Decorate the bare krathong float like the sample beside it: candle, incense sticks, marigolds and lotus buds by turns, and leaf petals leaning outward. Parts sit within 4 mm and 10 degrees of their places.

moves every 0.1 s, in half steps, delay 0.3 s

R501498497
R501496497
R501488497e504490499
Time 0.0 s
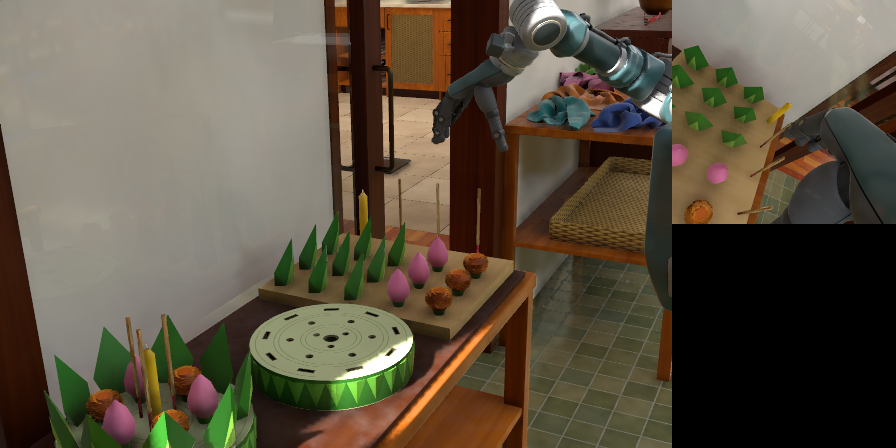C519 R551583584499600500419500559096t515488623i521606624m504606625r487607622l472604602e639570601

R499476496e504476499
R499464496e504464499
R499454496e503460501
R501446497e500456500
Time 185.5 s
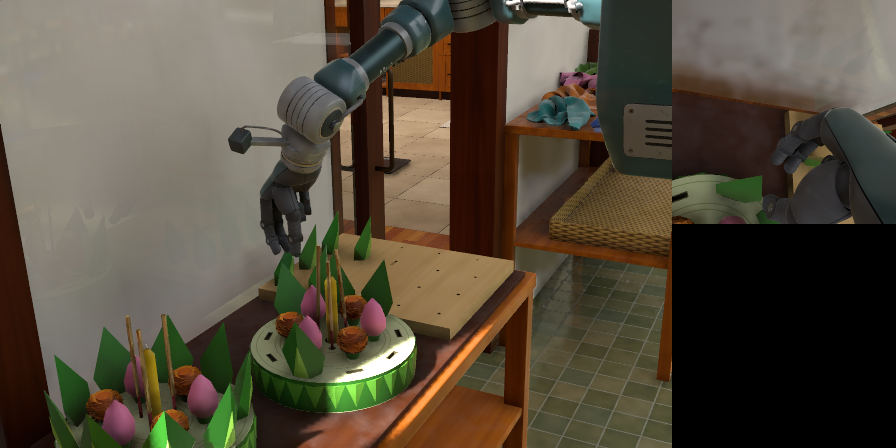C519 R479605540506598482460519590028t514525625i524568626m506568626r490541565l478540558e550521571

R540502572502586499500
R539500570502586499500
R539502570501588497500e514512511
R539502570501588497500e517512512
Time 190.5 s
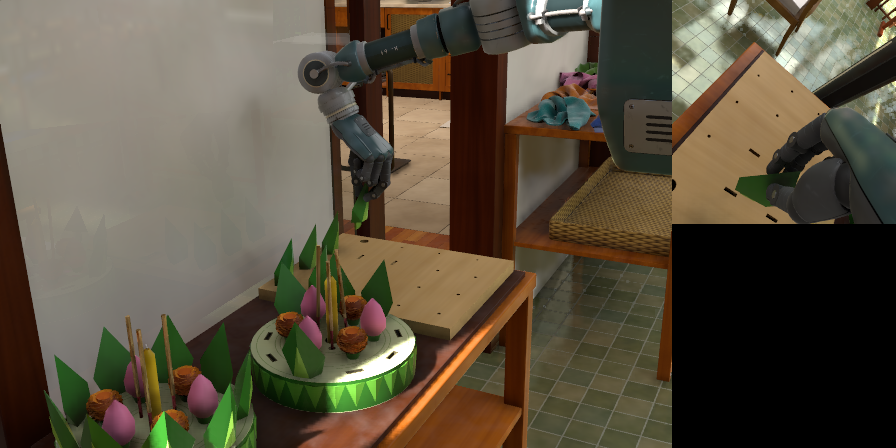C519 R507603599484598506591518463004t515536625i524555626m506555626r490541561l479540555e566530582

R472484425499416498500e480472487
R472490425500414500500
R472494425500414500500
R472496425500416500500
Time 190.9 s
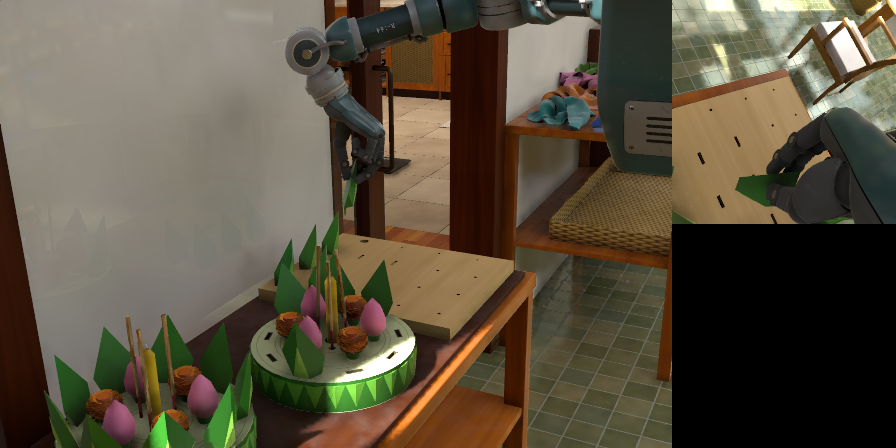C519 R501596584483599496596517520004t515536625i524555626m506555626r491541561l479540555e564523581

R472496425500416500500
R472498425498416501500
R470496426500416500500
R470496426500416500500
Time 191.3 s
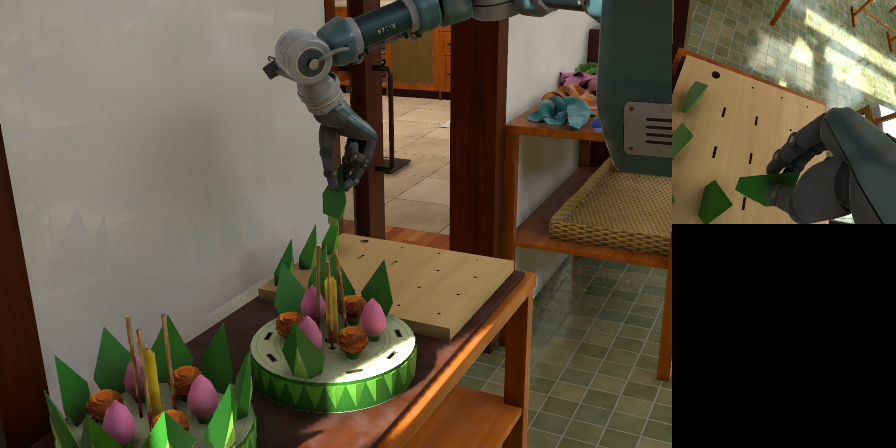C519 R496595569489599487566517573004t515536625i524555626m506555626r491541561l479540555e560519579

R471496423500414500500
R471498423498414501500
R471496423498416501500
R470496426501416502500e484486486
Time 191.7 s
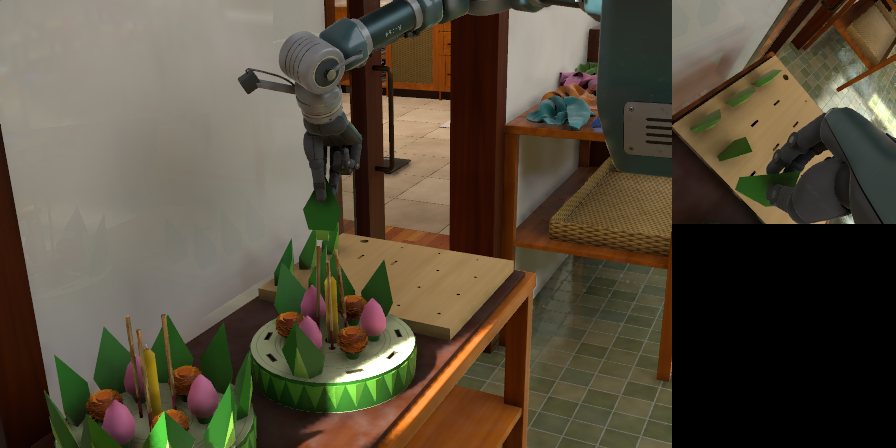C519 R490594553499598483511517598004t515536625i524555626m506555626r491541561l479540555e557517576

R469496424501414502500
R471498423498414501500
R473498422498416501500t502506499
R473496422498416501500
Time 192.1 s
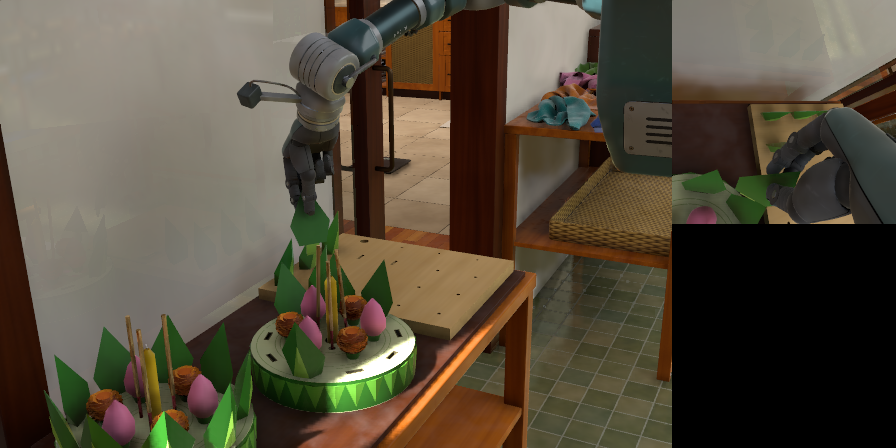C519 R483594537509599485451517585004t515536625i524555626m506555626r491541561l479540555e553514573

R471496423500416500500
R470498421501416502500
R472498420499414503500
R473502422498414501500
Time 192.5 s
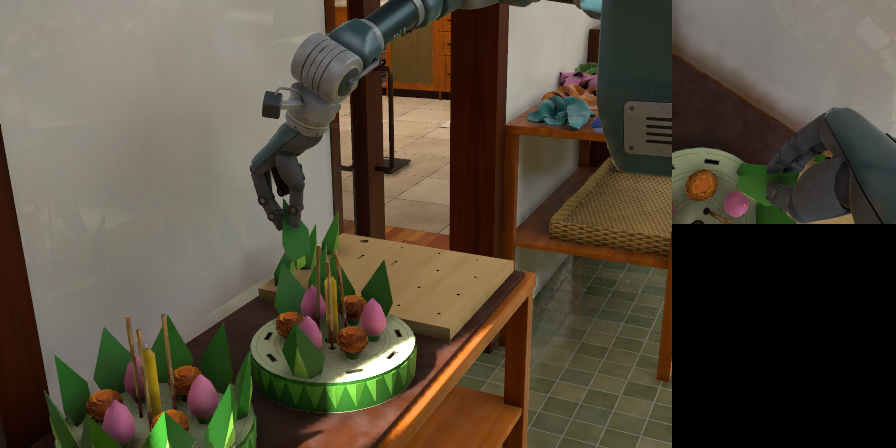C519 R478593522517598493410518541004t515536625i524555626m506555626r491541561l479540555e550515570

R473506424498416501500
R475528432500426500500
R482558446500442500500
R490572467500462500500
